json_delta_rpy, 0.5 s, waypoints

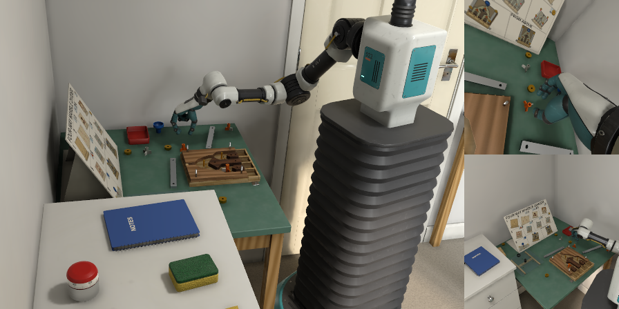R 457 -497 81, 0 0 -100, 77 -64 0, 28, tips 15 26 124, 23 68 125, 6 68 126, -10 40 66, -21 39 60. Base. Camera 1178 1113 978, -44 -76 -49, -88 47 6

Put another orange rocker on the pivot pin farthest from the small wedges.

{"arm": {"position": {"x": 1.2, "y": 1.5, "z": -53.4}, "rotation": {"roll": -0.1, "pitch": -0.1, "yaw": 0.0}, "thumb": {"thumb_x": 0.1, "thumb_y": -0.5, "thumb_z": 0.0}, "middle": {"middle_x": 0.0, "middle_y": 0.1, "middle_z": 0.0}, "ring": {"ring_x": 0.0, "ring_y": 0.0, "ring_z": -0.3}, "little": {"little_x": -0.7, "little_y": -0.2, "little_z": -0.7}}, "base": {"forward": -0.1, "left": 0.1, "turn_left": 0.0}}
